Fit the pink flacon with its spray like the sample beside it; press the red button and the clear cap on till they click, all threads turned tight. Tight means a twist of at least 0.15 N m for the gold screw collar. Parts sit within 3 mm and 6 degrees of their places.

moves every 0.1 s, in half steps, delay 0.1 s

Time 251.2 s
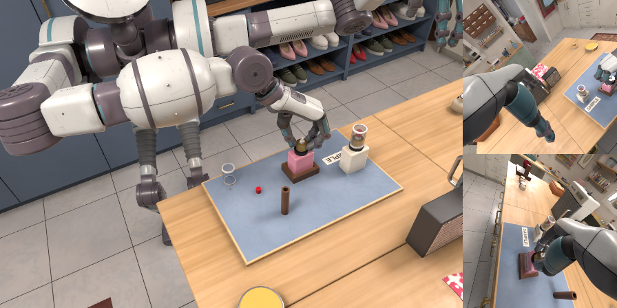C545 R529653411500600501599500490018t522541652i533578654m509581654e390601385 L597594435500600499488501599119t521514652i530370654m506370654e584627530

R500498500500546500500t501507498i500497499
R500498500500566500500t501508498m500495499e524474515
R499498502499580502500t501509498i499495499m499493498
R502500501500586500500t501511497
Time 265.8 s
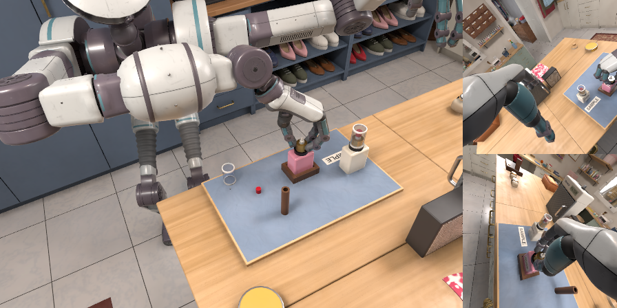C545 R529653411500600501598500480017t521540652i534576654m509579654e391596387 L597594435500600499488501599119t521514652i530370654m506370654e584627530

hold
hold
R499500502500516500500t503521493i498489496m500490496
R499500502500532500500t503524491i498487495m500488495
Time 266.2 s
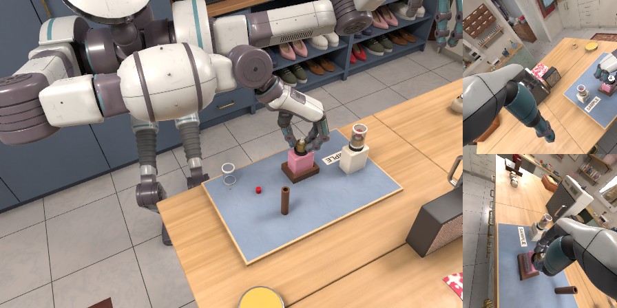C545 R529653411501600501598500479016t521540653i533575655m508579654e391596387 L597594435500600499488501599119t521514652i530370654m506370654e584627530

R499500502499538502500t504527490i498486495m500487494
R500500500499538502500t504528489i498485495m499486494
R500500500499538502500
R500500500500538500500e521484513
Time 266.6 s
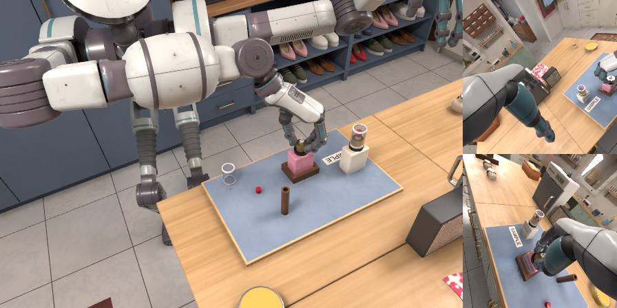C545 R529653411500600501589500454015t521541652i534575654m508579654e393589390 L597594435500600499488501599119t521514652i530370654m506370654e584627530

R499498502500538500500e522502507
R498498499499538502500t505526490i497487495m500486494
R500500500499538502500t506525491i497488496m500486494
R499500502499538502500
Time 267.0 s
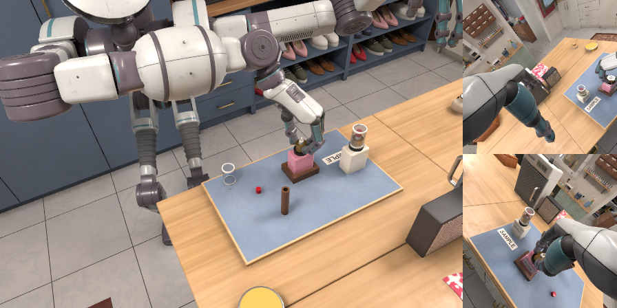C545 R529653411501600501573500432016t519541652i534574654m509580654e398587392 L597594435500600500488500599119t521514652i530370654m506370654e584627530

R499500502499538502500t507524492i498490497
R500500500499534502500t508523492m499486494
R498500499499522502500i499492497
Rt507522492i499493497
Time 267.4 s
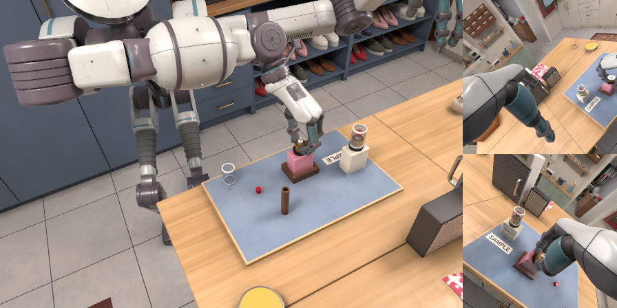C545 R529653412501600501554500416015t519541652i533571654m509581654e404583396 L597594435500600499488501599119t521514652i530370654m506370654e584627530

hold
hold
R500500500502494501500t504511497i499496499m500492497
R500500500502488501500t499500500i500499500m500499500
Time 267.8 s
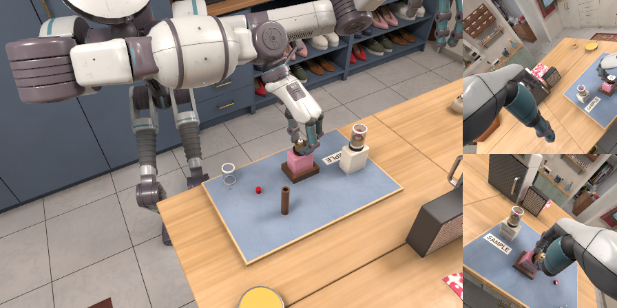C545 R529653412500600500553500415014t519542652i534572653m509581654e405582397 L597594435500600499488501599119t521514652i530370654m506370654e584627530

R498500499500484500500t500499500i499500500m500501500
R498500499500484500500i500501500
R498496499500488500500t500500499m500501500
R500490500501490498500t500499500i500501500m500501500
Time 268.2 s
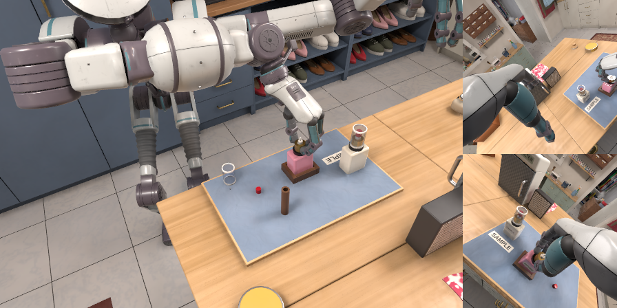C545 R529653412500600500562500421018t519539652i534573654m509582655e403584395 L597594435500600499488501599119t521514652i530370654m506370654e584627530

R500480500501490498500t500495500i500505500m500505500
R498474499500486500500t501492501i500512500m500507500
R498474499500486500500t502492501i500513500m500505500
R500478500500488500500t502496501i499508501m500501500
